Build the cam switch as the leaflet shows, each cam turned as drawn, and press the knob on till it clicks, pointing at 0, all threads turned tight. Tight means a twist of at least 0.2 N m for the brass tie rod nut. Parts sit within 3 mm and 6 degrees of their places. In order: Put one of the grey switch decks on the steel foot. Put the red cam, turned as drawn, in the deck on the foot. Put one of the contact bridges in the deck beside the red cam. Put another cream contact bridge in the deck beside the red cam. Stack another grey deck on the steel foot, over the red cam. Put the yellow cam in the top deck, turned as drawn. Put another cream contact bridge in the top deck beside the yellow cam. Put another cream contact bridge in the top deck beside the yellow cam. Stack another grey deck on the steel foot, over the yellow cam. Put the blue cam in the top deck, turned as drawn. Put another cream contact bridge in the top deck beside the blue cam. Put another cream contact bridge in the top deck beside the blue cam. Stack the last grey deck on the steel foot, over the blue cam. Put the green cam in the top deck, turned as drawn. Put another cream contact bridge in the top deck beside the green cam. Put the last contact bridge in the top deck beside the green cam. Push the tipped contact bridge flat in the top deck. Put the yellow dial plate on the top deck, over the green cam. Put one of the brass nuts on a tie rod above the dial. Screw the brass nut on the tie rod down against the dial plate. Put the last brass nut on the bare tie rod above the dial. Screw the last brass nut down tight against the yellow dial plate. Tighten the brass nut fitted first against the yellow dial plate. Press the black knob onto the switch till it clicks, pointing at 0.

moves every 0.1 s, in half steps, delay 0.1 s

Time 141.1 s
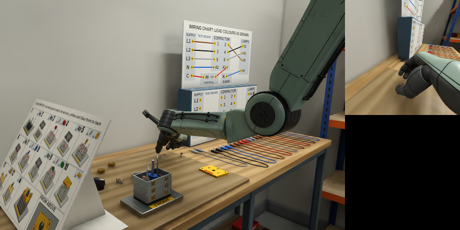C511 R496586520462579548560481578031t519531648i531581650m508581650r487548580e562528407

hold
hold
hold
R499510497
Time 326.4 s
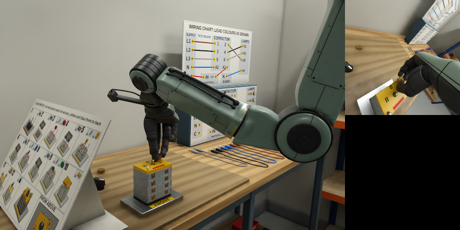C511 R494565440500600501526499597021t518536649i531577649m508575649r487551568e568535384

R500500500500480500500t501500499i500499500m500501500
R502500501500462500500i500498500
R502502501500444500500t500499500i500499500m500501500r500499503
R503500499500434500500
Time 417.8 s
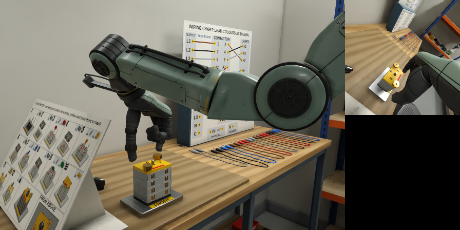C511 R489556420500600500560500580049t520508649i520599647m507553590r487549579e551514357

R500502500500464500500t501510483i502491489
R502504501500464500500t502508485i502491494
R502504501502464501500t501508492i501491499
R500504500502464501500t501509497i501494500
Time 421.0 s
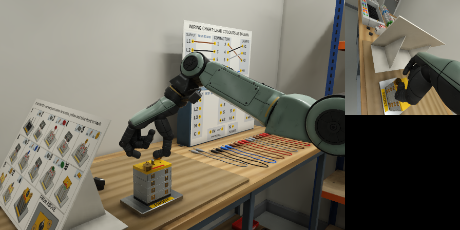C511 R489563421499600501400499498016t522532628i523581630m508553590r487548580e577525366

R500512500500492500500
hold
hold
R500506500500500500500
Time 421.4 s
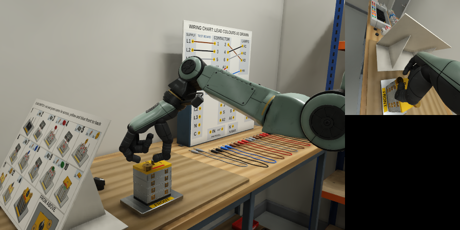C511 R489565421500600500400500490016t522532628i523581630m508553590r487548580e576524367

R500514500
R500516500
R500514500
R500510500
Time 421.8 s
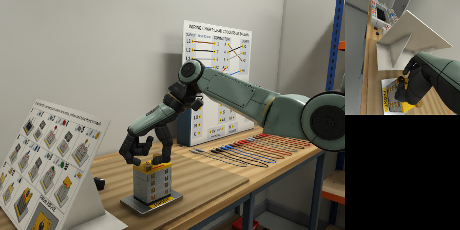C511 R489568421500600500401500490016t522532628i523581630m508553590r487548580e576524367

R500508500
hold
hold
Rt500501500i500499500
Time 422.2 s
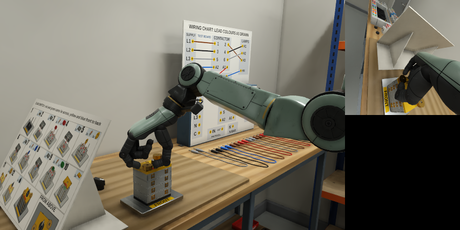C511 R489570421500600500401500490016t522532628i523581630m508553590r487548580e576524367

Rt500505500i500495500
Rt500508500i501492500
Rt500508500i501490500
Rt501504498i501497498m500500498r500501498
Rt501513493i502489493m500499496r500500497
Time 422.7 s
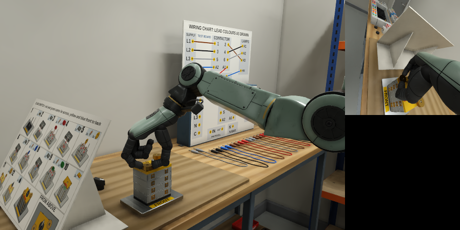C511 R489569421500600500401500490009t522536629i524575631m508553590r487548580e576524367

Rt503523487i504481487r500500496
Rt503524487i504480487m500500496r500500496
Rt503527486i504477486m500500496r500500496
Ri502476486m500500496r500500497
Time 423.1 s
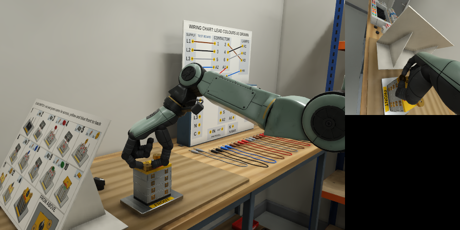C511 R489570422499600500400499490007t523537628i527574630m508552585r487548576e576524367

Rm500500496r500501497
R498500499500510500500i504476485m500500496r500501497
R500502500500522500500
R500502500500538500500m500500497r500501497
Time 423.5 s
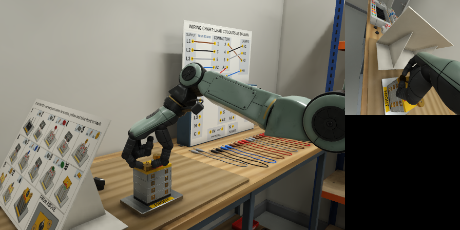C511 R489569421499600500400499495007t521537629i524575631m508552579r487549571e578525365

R499502502501554498500
R500502500501562498500m500501498r500501498
R500502500500564500500
R499502502500566500500t506527485m500502499r500502499
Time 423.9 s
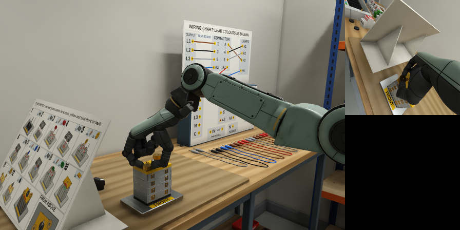C511 R489569421500600500404500528008t520537629i524575631m508553577r486550569e580528359

R501502503500566500500
R500502500500566500500
R500502500501560498500
R498502499503552499500
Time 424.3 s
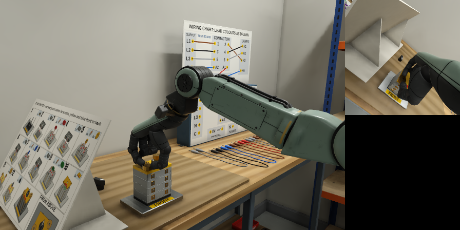C511 R490569421499600499432500573008t517537629i524574630m508554576r486552568e581530352

R496502498502534501500
Rt511527484i505478486
hold
hold
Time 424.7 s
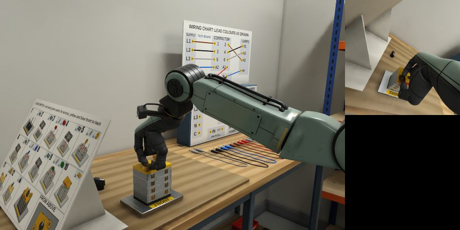C511 R490569421499600500447499585008t516537629i524573630m508554576r486552568e580530351

R495502497500514500500
R495504497500528500500
R493504496500532500500
R493502496501530498500
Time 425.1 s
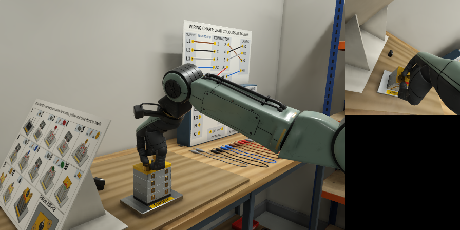C511 R491569422499600500455500589007t517537629i524573630m508554576r486552568e579530350

R493502496501518498500
R491502495500508500500t513527483i505479487
hold
R490502497
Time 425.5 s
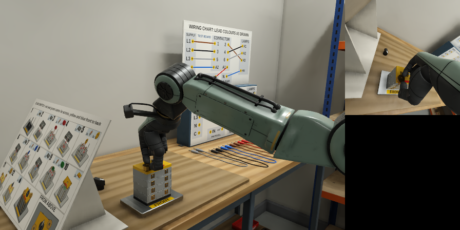C511 R491569421499600500467500595007t516538629i524573630m508554576r486552568e577530350

Rt511524487i504482490
Rt504510495i501492496
Rt499500500i500499500
Rt499499500i500501500
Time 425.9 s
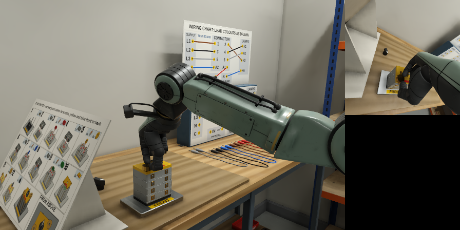C511 R491569421499600500468500595007t518538629i524573630m508554576r486552568e577530350

Rt500499500
Rt502499500i500502500
Rt503497500i500503500
Rt504494500i499507500m500499503r500499502
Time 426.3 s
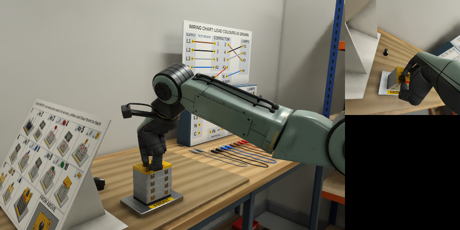C511 R490569421499600500468499595010t515536629i524574630m508554576r486552568e577529350

R497502501t506494499m500498507r500497507
Rt506495499m500498509r500497508
Rt504500500m500499509r500498508
Rt501502500m500500506r500499505
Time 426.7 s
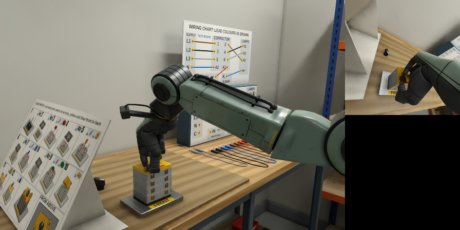C511 R489570421499600500468500595019t521529628i523581630m508552583r487549574e576529350

Rr500500503
Ri500500501m500500502r500500502
Rm500500501
hold
R500494500
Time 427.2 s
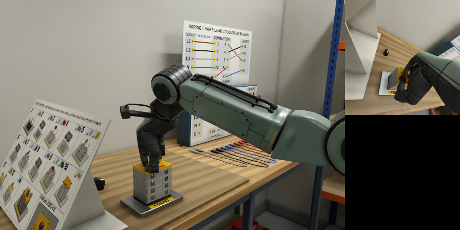C511 R490570421499600500468500595017t522531629i523581631m508552589r487548579e576529350

R500488500
R500482500
R500482500
R500488500
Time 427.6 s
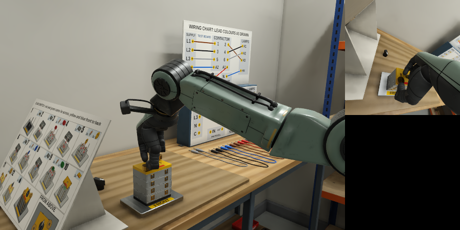C511 R490567421499600500468499595017t522531628i523581631m508552589r487548580e576529350

hold
hold
R501498498500484500500t500501500i500499500
R499498497500468500500
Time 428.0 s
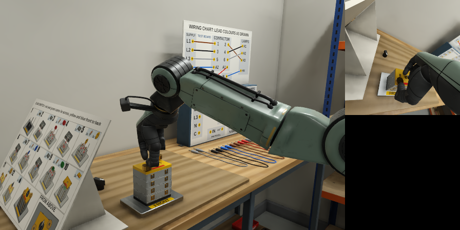C511 R490566421499600500467500594017t522531628i523581631m508552589r487548580e576529351

R500500500500454500500
R499500502500442500500
R499500502500436500500
R497500501500436500500
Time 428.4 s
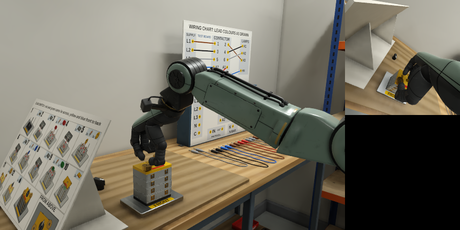C511 R489566421500600500434500575016t522532628i523581631m508552589r487548580e580530352

R497500501499436502500
R497500501499436502500
R499500502499434502500
R500500500498432499500
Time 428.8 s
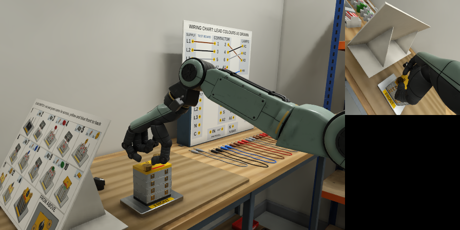C511 R489566421500600501406499535016t522532628i523581631m508552589r487548580e581529357

R498502499498442499500
R497508501499468502500
R500514500
R503514499
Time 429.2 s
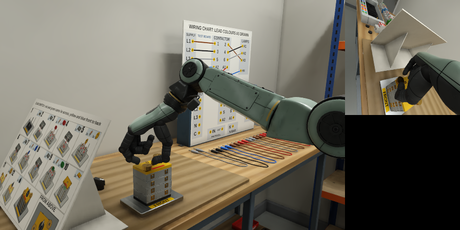C511 R488568421499600500400499502016t522532628i523581631m508552589r487548580e578526364

R501512498
R500510500
hold
R500504500
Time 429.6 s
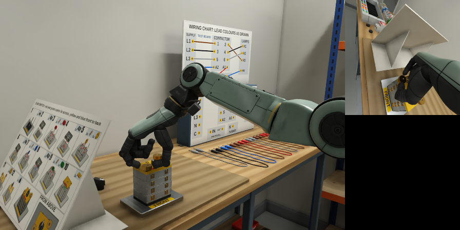C511 R489569421499600500400499502016t522532628i523581631m508552589r487548580e578526364

Ri500499500
Rt500504500i501495500
Rt500507500i501492500
Rt500510500i501495500
